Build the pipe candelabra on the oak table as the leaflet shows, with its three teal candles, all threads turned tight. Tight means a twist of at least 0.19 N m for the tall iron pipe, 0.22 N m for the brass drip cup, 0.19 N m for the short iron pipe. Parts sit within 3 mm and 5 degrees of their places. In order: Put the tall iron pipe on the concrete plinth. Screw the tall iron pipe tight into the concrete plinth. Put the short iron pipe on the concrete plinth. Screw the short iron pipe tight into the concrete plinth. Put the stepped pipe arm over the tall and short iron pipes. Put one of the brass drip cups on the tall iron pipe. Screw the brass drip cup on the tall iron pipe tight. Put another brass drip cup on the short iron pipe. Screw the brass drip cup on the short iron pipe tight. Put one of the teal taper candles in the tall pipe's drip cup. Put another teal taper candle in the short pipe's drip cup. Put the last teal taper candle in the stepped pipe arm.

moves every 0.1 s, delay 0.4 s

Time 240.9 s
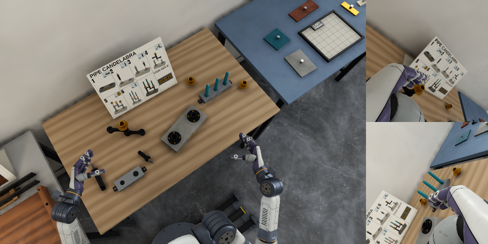C569 R553790331412514546548516587096t515488623i521606624m504606625r487607622l472604602e574815213 L404777311577510563563474427096t515512623i521394624m504394625r487393622l472396602e388822201

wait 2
Ri501500500r500489501l500498501
Ri502500500m501500500r500458494l502476507
Ri502500500m502500500r502437467l506446496
Rm502500500r503450448l507439468
Rr502477457l505462455
Rl501489465
Rl500500486
Rt500501500i501499500m500499500r500501495l500501494
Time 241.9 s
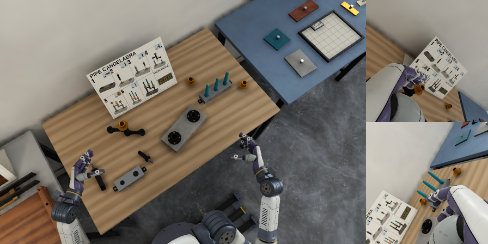C569 R553790331412514546548516587096t515488623i523605624m505606625r488550602l476562605e574815213 L404777311577510563563474427096t515512623i521394624m504394625r487393622l472396602e388822201

R491502499499496498500t500512501i500485501m500488500 L494499492499499502500
R477505499498489495500i500485501 L485497479498497504500
R462508498498483492500t500514501i500487500m500488500 L475495464498495507500
R452510497499478489500t500512500i500489500m500488500 L468493454497494509500
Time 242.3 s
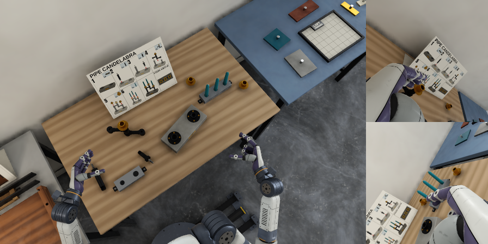C569 R553790331412514546548516587096t515488623i523605624m506606625r490539570l478538563e574815213 L404777311577510563563474427096t515512623i521394624m504394625r487393622l472396602e388822201

R445512496499475487500t500513500i500488500m500488500 L464492449496494510500
R441513496500473486500t500512500i500495500m500488500 L462492447496494511500
R438514496501472485500t500505500i500495500m500495500 L462493446496493511500
R438513497503472486500t500503500m500495500 L463493447496493511500
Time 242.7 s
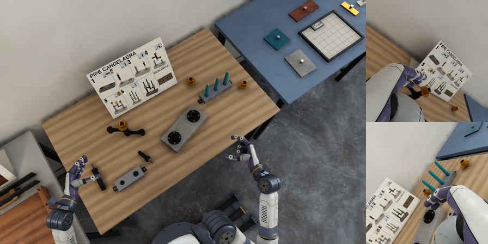C569 R541793330407523529532514594073t515502624i523589625m506593625r490540566l478539560e580813219 L396776301573517567569477431096t515512623i521394624m504394625r487393622l472396602e381820189

R438513496505472487500t500499500i500499500m500499500 L463492447496494511500
R438514496506473487500t500509499i500495500m500494499r500500498l501500498 L462492447495494510500e501485454
R437514495507473488500t500500499i500499500m500499500r500500499l501500500 L463493448495493510500e506490461
R436513495509473489500t500509499i500494499m500495499r500500499l500500499 L464493449496493510500e510494467
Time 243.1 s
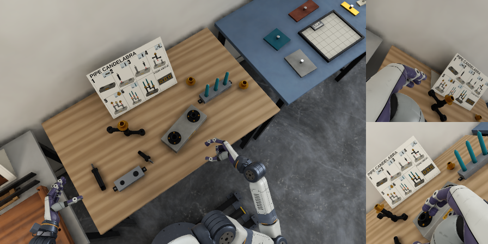C569 R515799327410542491495511599051t515514624i523579625m506580625r490540566l478539560e590809239 L380773278561532572579485440096t515512623i521394624m504394625r487393622l472396602e374813167

R442512496509476491500t500498500i500501500m500501500r500500501l500500501 L470494458496494508500
R452510496509480493500t500498501 L478496470497496506500
R458509497508482494500 L484498479498497504500
R458509497508482495500e460513540 L490499485499498503500
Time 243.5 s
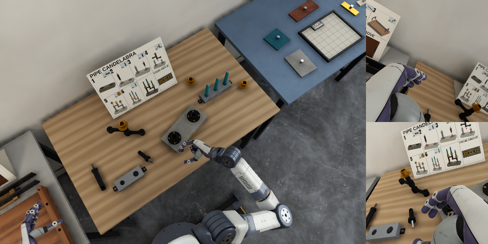C569 R485807323433562459452505587043t515518624i523575625m506576625r490540565l479539559e591802272 L361770253546547575587495450096t515512623i521394624m504394625r487393622l472396602e376808149

R453510496509480496500e444533531 L495499493
R447510494510478497500e436532530
R441511493512476497500
R438513492514474498500
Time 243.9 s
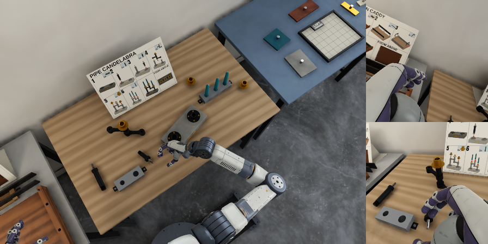C569 R467812321453573451428502570045t515516625i523577625m506577625r490540566l479539560e580798295 L354769242539553576589500455096t515512623i521394624m504394625r487393622l472396602e379808145

R437514491515473500500
R437514491515473501500
R437515490514473502500
R438515490514473504500
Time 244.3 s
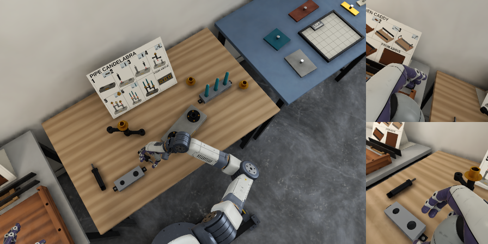C569 R447817318473582450410497544046t515516625i523577625m506577625r490540566l479539560e551809308 L353769242538553576589500455096t515512623i521394624m504394625r487393622l472396602e379808144

R438516490513473506500
R438516491513473507500
R443516491511475508500
R449516491509478509500e445482490
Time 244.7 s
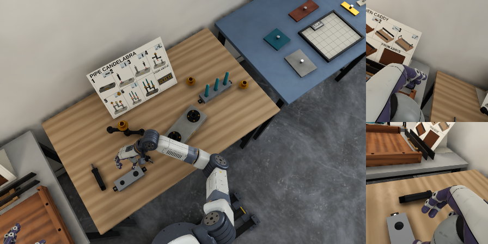C569 R420824315490591461400490503046t515516625i523577625m506577625r490540566l479539560e520808313 L353769242538553576589500455096t515512623i521394624m504394625r487393622l472396602e379808144

R464518493506484507500
R478518495504490505500
R490512497502496503500 L501500500
hold
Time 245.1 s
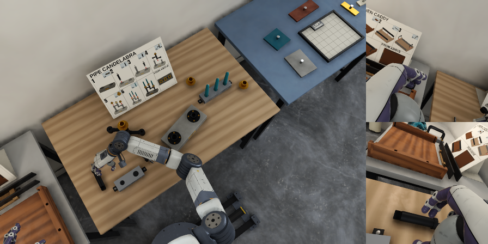C569 R395831311494596474409484462046t515516625i523577625m506577625r490540566l479539560e492801310 L353769242538553576589500455096t515512623i521394624m504394625r487393622l472396602e379808144

hold
hold
R500501500500500500500
R499506499
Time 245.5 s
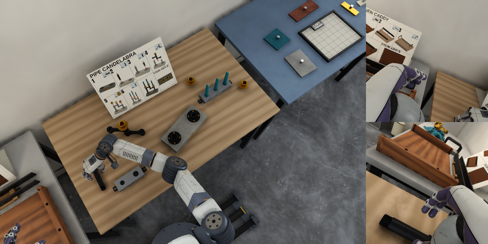C569 R386837309491597478416481449046t515516625i523577625m506577625r490540566l479539560e485800307 L353769242538553576589500455096t515512623i521394624m504394625r487393622l472396602e379808144

R499516497
R499523496
R498524495
R498523495t500506500i500495500m500496500
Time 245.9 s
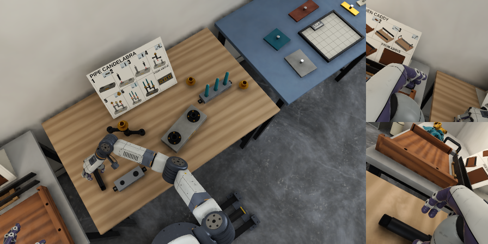C569 R386838309491597478416481449046t515516625i523577625m506577625r490540566l479539560e485800306 L353769242538553576589500455096t515512623i521394624m504394625r487393622l472396602e379808144

R498521495
R498515497t500506500i500495500m500496500
Rt500505500i500495500m500496501
R500501500t500505500i500495500m500496501
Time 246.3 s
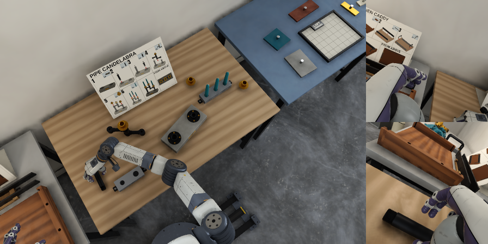C569 R386846307491597478416481449045t515516625i523577625m506577625r490540566l479539560e484803303 L353769242538553576589500455096t515512623i521394624m504394625r487393622l472396602e379808144

Rt500505500i500495500m500495500
Rt500505500i500495500m500494500
Rt500505500i500495500m500494500
Rt500501500i500499500m500495500
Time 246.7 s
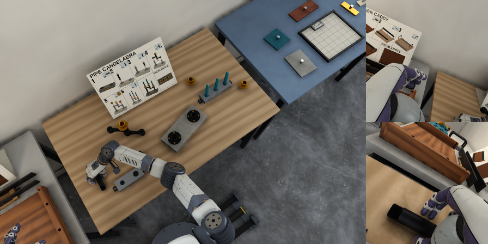C569 R385851306491597478416481449032t515524625i523570626m506571626r490540566l479539560e483804302 L354769242538553576589500455096t515512623i521394624m504394625r487393622l472396602e379808144

Rt500506498i500496499m500497499
Rt501519494i499490497m500492496r500500498l500500498
R500492500t503531488i498485495m500486494r500500497l501500497
R501477500501500501500t504534486i497482494m499484493
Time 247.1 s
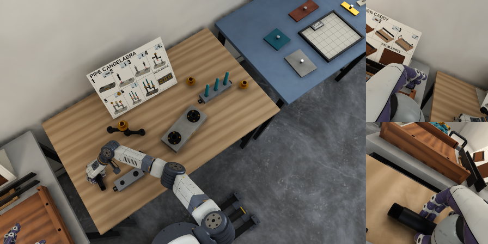C569 R385851306491597478416481449023t515527625i524565626m506565626r490540566l479539560e483804302 L353769242538553576589500455096t515512623i521394624m504394625r487393622l472396602e379808144

R510466505505500503500r500500497l501501497
R526465512512500506500m499484493r500500497
R541470517518501508500l500500498e557507523
R551475522521501510500r500500497l500500498e567506521
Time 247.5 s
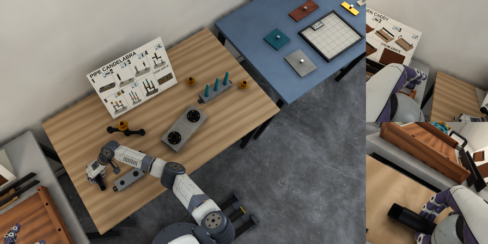C569 R385850306491597478416481449020t515529624i524564625m507564625r490540564l479539558e484804303 L353769242538553576589500455096t515512623i521394624m504394625r487393622l472396602e379808144

R556480524522500511500e571505515
R558482525522500511500r500501497l500501498
R557484524522501511500
R558485526522501511500
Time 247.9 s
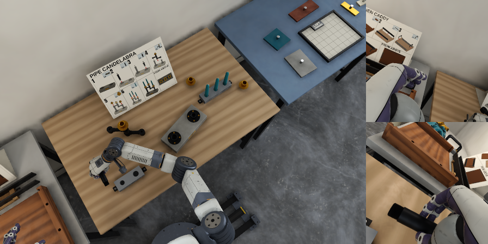C569 R400835315480598503417484446019t515530624i523564626m506564625r490540560l479540555e506806312 L353769242538553576589500455096t515512623i521394624m504394625r487393622l472396602e379808144

R559487527522501512500r500501498l500501498
R558488527522500512500
R558490527522500511500
R558490527522501511500r499502499
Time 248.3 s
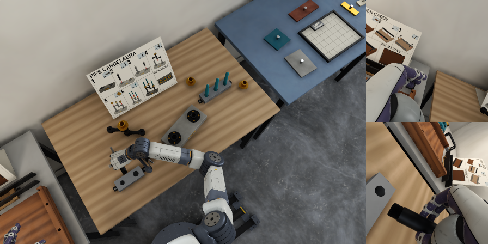C569 R422829325466589531418489443019t515530624i523564626m506564625r490541558l478541553e538806313 L353769242538552576589500455096t515512623i521394624m504394625r487393622l472396602e379808144

R552491525520501511500
R537493518515501508500
R525496513510500506500
R519498510508500505500
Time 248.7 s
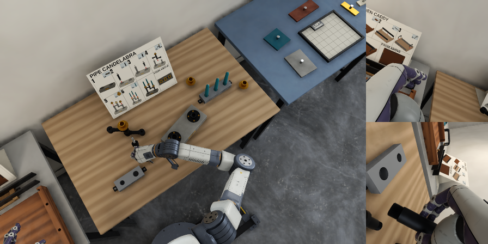C569 R447823338453567557420494441019t516530624i523564626m506564625r490542556l478541551e570795306 L353769242538553576589500455096t515512623i521394624m504394625r487393622l472396602e379808144

R520498510507501504500e515480494
R521498510507501504500e514495487
R521497511509500504500e513515477
R521499511509500505500e510532468
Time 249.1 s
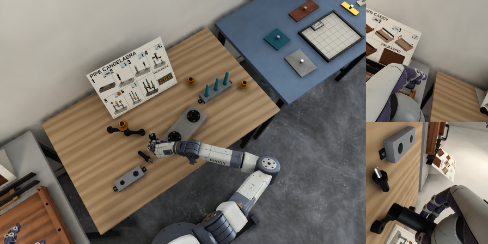C569 R462820346446547569420496440019t516530624i523564626m506564625r490543556l478542551e583781303 L353769242538553576589500455096t515512623i521394624m504394625r487393622l472396602e379808144

R523499512509500505500
R524498513509501505500
R523499512509501505500
R520509510508501504500
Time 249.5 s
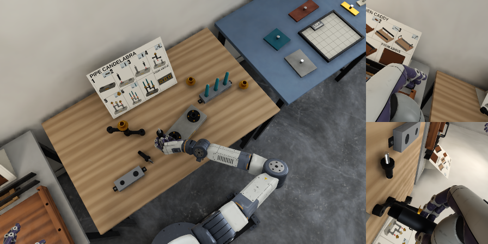C569 R470818351444536575420498440019t516530624i523564626m506564625r490543556l478542551e589786294 L354769242538553576589500455096t515512623i521394624m504394625r487393622l472396602e379808144

R514516507506500503500
R506511504t502533486i498482493
R501503501
Re502498502
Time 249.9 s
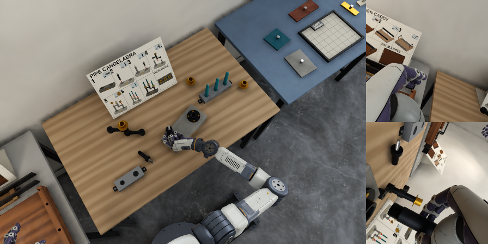C569 R480818356442522579419499441019t516530624i523564626m506564625r490543556l478542551e587803278 L354769242538553576589500455096t515512623i521394624m504394625r487393622l472396602e379808144

hold
hold
hold
R499499500498500497500
